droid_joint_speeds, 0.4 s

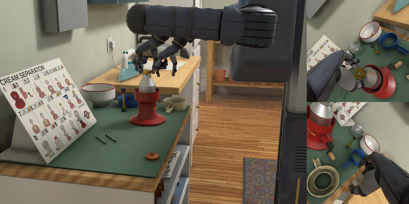R joints 49 100 -68 119 88 -33 -3, 425 -412 159, 0 0 -100, 92 39 0, 36, tips 15 12 124, 15 82 125, 7 44 75, -10 40 65, -22 39 59. L joints 94 -4 -95 97 56 -85 93, 464 -166 223, 0 -1 -100, -98 22 0, 36, tips 15 -21 125, 24 -72 125, 6 -73 126, -10 -40 66, -21 -39 59. Torso joints 707. Base. Camera 156 1319 517, 18 -95 -27, -98 -19 0

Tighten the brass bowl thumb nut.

[-0.02, -0.02, -0.02, -0.01, -0.04, 0.04, 0.02, 0.63, 0.000, 0.000, 0.000, 0.000, 0.000, 0.000, 0.000, 0.000, 0.000, 0.000, 0.000, 0.000, 0.000, 0.000, 0.000, -0.11, -0.38, 0.04, -0.45, 0.11, -0.73, 0.95, 0.74, 0.000, -0.014, 0.000, 0.000, 0.012, 0.000, 0.000, 0.013, 0.000, 0.000, 0.000, 0.000, 0.000, 0.000, 0.000, 0.015, 0.000, 0.000, 0.000]
